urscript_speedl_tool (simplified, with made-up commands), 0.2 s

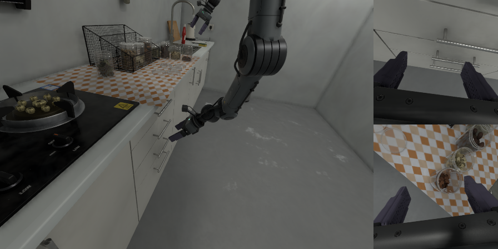R 77 72 1390, -47 88 2, -59 -33 74, 94. L -9 488 672, -71 68 17, 23 0 97, 94. Base. Camera 584, 5 54 84, 100 -10 0

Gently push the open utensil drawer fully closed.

halt
